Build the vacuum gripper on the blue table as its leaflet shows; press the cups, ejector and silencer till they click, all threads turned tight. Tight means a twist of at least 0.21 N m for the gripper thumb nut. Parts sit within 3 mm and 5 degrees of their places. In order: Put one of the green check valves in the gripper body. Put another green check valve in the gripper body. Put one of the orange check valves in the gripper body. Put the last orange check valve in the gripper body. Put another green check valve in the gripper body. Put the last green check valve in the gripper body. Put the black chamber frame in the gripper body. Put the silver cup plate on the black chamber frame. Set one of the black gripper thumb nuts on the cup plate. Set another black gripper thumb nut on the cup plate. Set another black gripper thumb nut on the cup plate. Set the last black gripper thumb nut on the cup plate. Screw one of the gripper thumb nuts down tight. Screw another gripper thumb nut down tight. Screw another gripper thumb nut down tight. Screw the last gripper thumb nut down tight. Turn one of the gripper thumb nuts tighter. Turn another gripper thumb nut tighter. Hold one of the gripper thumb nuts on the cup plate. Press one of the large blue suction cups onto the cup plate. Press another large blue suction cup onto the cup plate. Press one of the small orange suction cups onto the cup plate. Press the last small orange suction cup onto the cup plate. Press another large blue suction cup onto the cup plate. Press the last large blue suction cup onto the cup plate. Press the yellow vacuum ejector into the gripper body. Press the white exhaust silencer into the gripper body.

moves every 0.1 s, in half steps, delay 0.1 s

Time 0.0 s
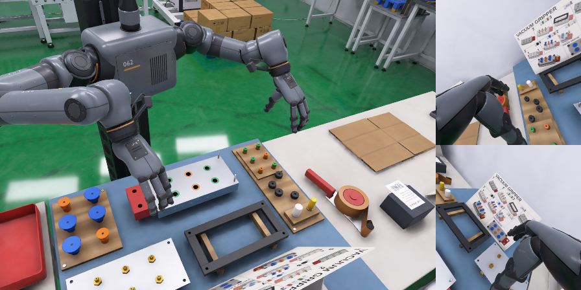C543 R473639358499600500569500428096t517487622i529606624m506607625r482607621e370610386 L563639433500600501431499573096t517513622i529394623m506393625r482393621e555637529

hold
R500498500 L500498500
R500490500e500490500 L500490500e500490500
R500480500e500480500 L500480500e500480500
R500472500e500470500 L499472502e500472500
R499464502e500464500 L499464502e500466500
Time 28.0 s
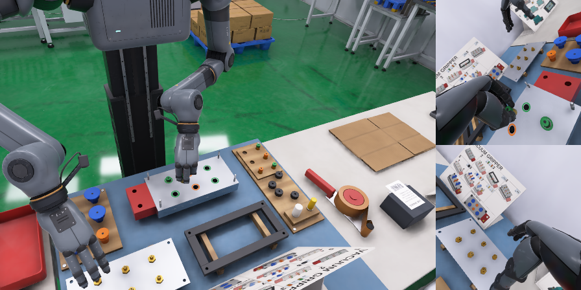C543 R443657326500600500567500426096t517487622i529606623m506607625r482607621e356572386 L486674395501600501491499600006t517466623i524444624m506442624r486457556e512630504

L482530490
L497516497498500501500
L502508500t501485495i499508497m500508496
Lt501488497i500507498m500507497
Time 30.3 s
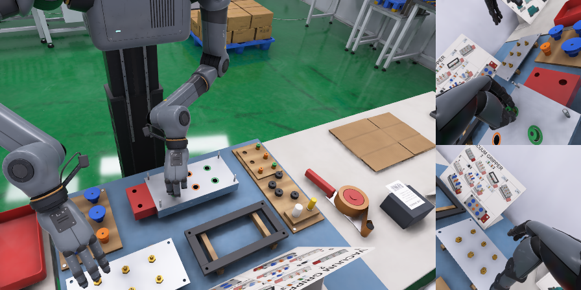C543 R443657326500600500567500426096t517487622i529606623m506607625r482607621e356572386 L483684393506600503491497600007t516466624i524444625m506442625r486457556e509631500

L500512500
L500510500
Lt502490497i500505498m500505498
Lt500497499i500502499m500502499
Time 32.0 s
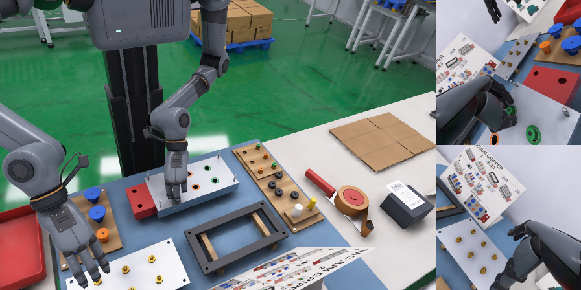C543 R443657326500600500567500426096t517487622i529606623m506607625r482607621e356572386 L483686393506600503491497600021t516472624i525434625m506434625r487460566e509631499

L501468502
L517454508
L539450519
L568464534500500502500
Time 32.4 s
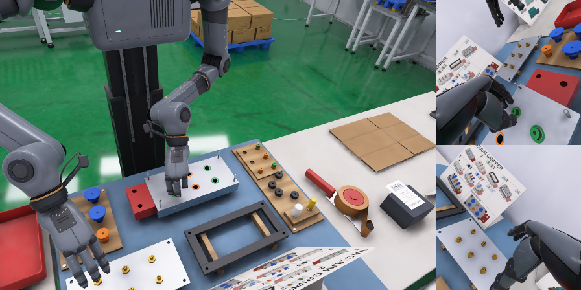C543 R443657326500600500567500426096t517487622i529606623m506607625r482607621e356572386 L485678394506600503491498600021t516472624i525434625m506434625r487459566e512631502

L595484549
L610494556498500501500
L614498557497500503500e566458571
L612500557e567450567
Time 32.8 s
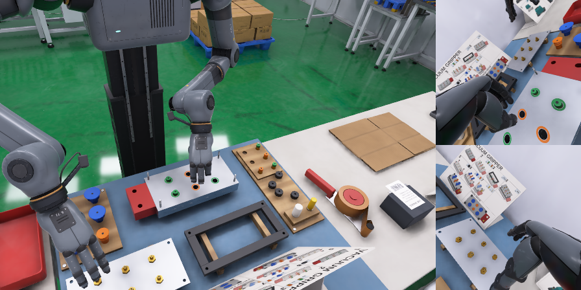C543 R443657326500600500567500426096t517487622i529606623m506607625r482607621e356572386 L506675405505600502491499600021t516472624i525434625m506434625r487459566e524624517

L613500555500500502500
L613500555500500502500
L612500557500500502500
L614504557500500502500
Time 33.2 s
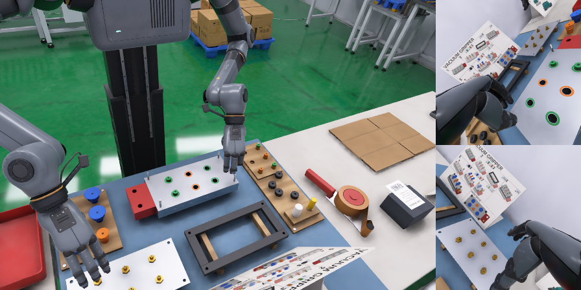C543 R443657326500600500567500426096t517487622i529606623m506607625r482607621e356572386 L530675417502600501491499600021t516472624i525434625m506434625r487459566e537611530

L612512557499500504500
L605526553
L594538546500500502500
L561546529
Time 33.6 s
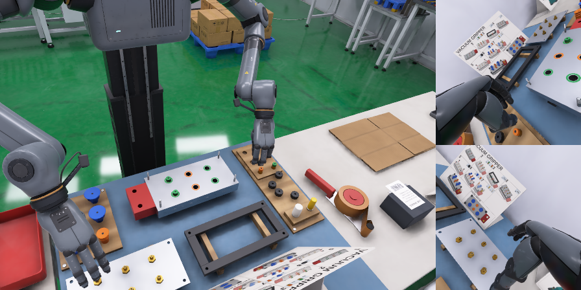C543 R443657326500600500567500426096t517487622i529606623m506607625r482607621e356572386 L553679428500600500491500600021t516472624i525434625m506434625r487459566e547597535

L531548515
L509536506
L501520502
L498510500
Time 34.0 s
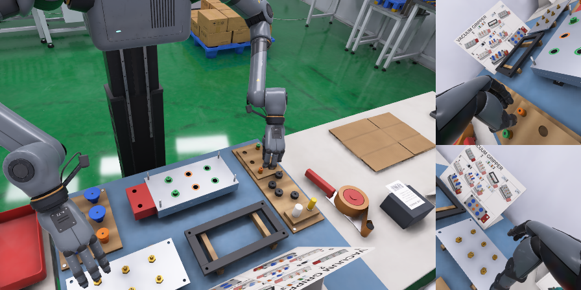C543 R443657326500600500567500426096t517487622i529606623m506607625r482607621e356572386 L560687431500600500491500600021t516472624i525434625m506434625r487459566e547599534

hold
hold
hold
hold
hold
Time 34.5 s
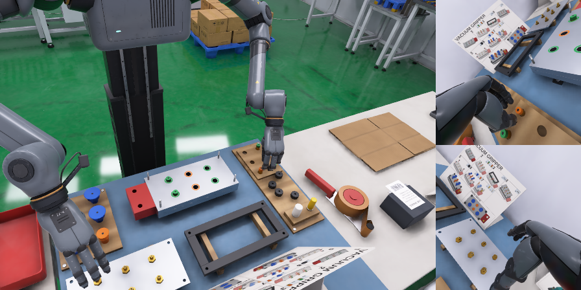C543 R443657326500600500567500426096t517487622i529606623m506607625r482607621e356572386 L559688431500600500491500600021t516472624i525434625m506434625r487459566e546599534

hold
L496512501
L492526500
L488530499
L490528500t500497500i500503500m500504500
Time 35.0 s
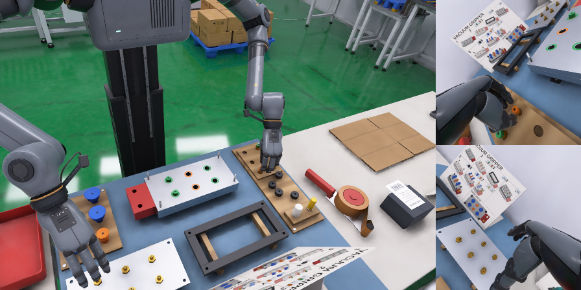C543 R443657326500600500567500426096t517487622i529606623m506607625r482607621e356572386 L558692431500600500491500600021t516472624i525434625m506434625r487459566e544602533

L494520501t500494500i499505500m500506500
Li499506500
L500502500t500495500i499506500m500506500
Lt500495500i499506500m500506500
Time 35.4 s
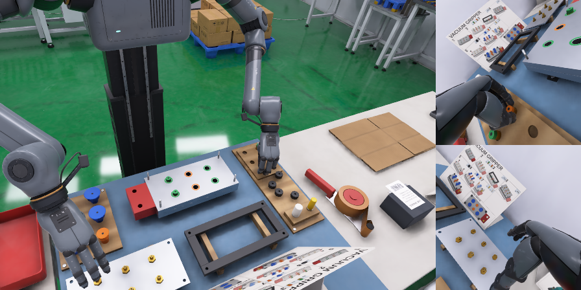C543 R443657326500600500567500426096t517487622i529606623m506607625r482607621e356572386 L557695431500600500491500600011t516467624i525439625m506440625r487459566e543604532

Lt501500500i500501500m500506500
Lt501495498i500503498m500502498
Lt502487495i500506497m500505496r500500498
Lt502480493i499509496m500506495r500500497
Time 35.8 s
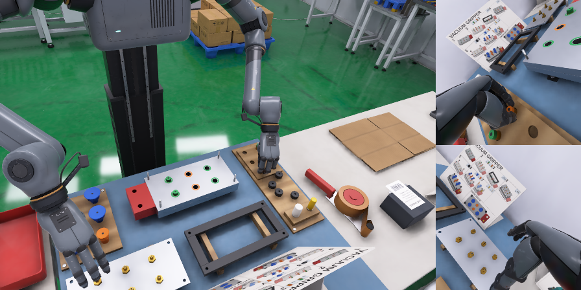C543 R443657326500600500567500426096t517487622i529606623m506607625r482607621e356572386 L557695431500600500491500600008t517466623i525441624m506443625r487459566e543604532

Lt501485496i499507498m500505498
Li499508498m500505498r500500497
Lt501487496r500500497
Lt501487495i499509497m500506497
